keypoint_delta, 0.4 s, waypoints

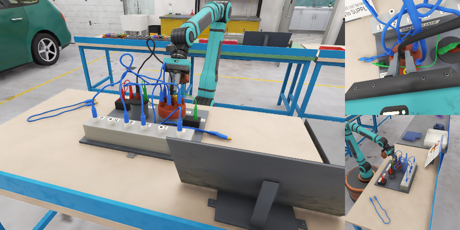R -1 327 783, -19 77 -61, -96 -2 27, 15. Base. Camera 485, 0 50 87, 100 0 0

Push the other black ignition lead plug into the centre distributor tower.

R500521497487504509514505501 B500500500
